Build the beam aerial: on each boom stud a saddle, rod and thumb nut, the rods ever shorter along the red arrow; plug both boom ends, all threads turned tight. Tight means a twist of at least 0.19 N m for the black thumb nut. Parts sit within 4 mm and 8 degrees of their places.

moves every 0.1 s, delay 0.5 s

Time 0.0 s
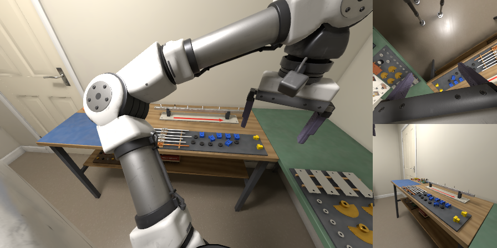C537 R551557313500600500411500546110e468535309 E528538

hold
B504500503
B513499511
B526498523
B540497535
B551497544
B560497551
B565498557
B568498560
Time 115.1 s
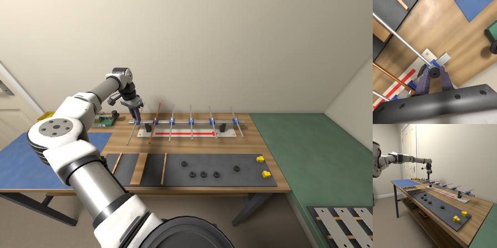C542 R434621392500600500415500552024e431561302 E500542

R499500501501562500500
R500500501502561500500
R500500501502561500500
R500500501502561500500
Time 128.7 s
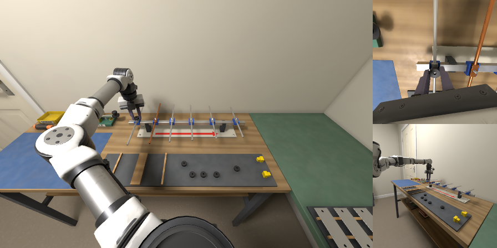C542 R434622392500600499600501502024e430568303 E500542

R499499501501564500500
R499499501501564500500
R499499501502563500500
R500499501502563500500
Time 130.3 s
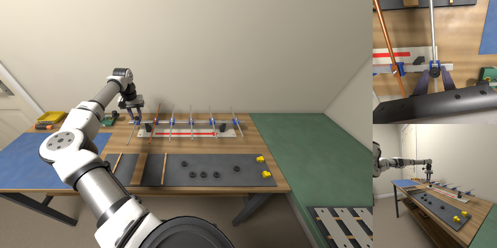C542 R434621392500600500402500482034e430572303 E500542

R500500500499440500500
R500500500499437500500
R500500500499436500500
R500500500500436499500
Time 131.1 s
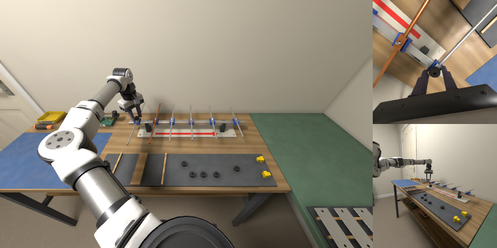C542 R434621393500600500450500414033e430571303 E500542

R500500500500437499500e499501499
R500500500500437500500
R500500500499437500500
R500499500499437500500
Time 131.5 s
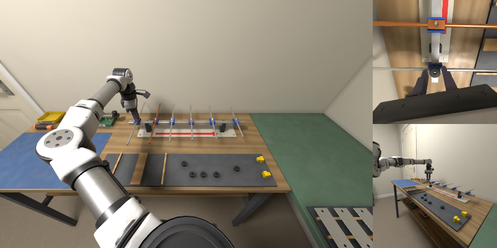C542 R434621393500600500535500406033e430570302 E500542

R500500500500436499500
R500500500500436500500
R500500500499437500500
R501500500499437500500
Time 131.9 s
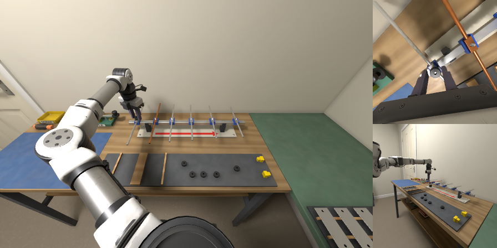C542 R434621392500600500594500467033e430569302 E500542

R500500500500437500500
R500500500500437500500
R500500500499437499500
R500500500499436499500
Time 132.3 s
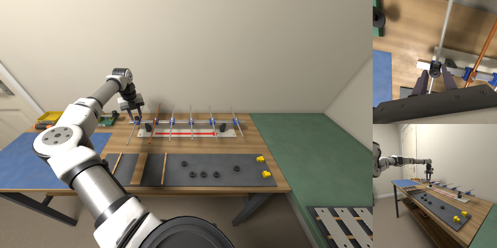C542 R434621393500600500585500552033e430568302 E500542

R500500500499436500500
R500500500499441500483e501497500
R500500500500462500500
R500500500500484500500
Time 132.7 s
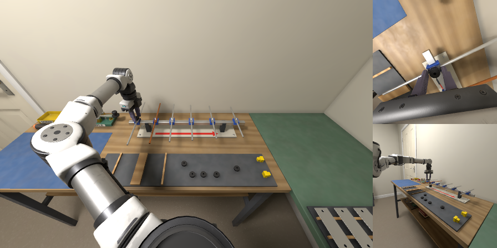C542 R434621393500600500515500599033e430565302 E500542

hold
hold
hold
hold
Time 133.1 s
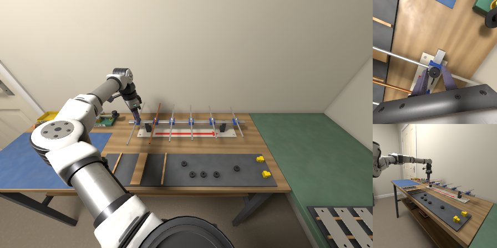C542 R434621393500600500436500577033e431563302 E500542

hold
R500499500501524500500
R500499500501549500500
R499499500501562500500
R499499500501563501500
R499499501501563501500
R499499501502564500500
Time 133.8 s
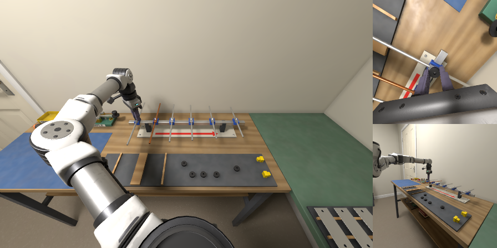C542 R434621392500600500433500574024e431564302 E500542

R499499501502564500500
R499499501502563500500
R499499501502563500500
R499499501502563500500
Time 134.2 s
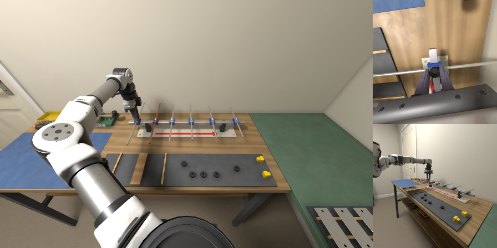C542 R434622392500600499511501599024e431566302 E500542

R499499501502563500500
R499499501502563499500
R500499501502564499500
R500499501501564500500
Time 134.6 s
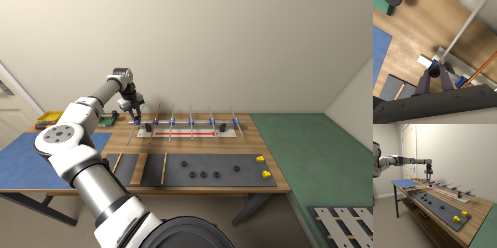C542 R434622392500600499577501563024e430567303 E500542

R500500501501563500500
R499500501501563500500
R499500501501563500500
R500500501501563500500
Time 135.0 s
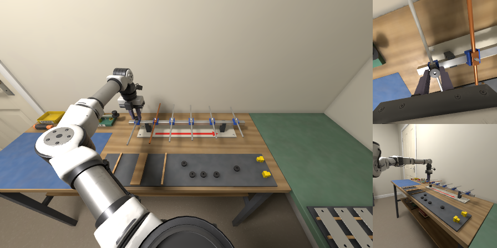C542 R434622392500600499595500470024e430569302 E500542

R500500501501563500500
R500500501502564500500
R500500500502564500500
R500500500502564500500
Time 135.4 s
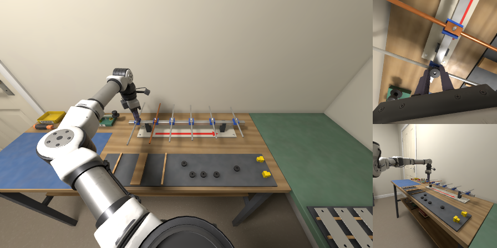C542 R434622392500600499548499412024e430570303 E500542

R500500500501563500500
R499500500501559500510
R499500500501539499509
hold
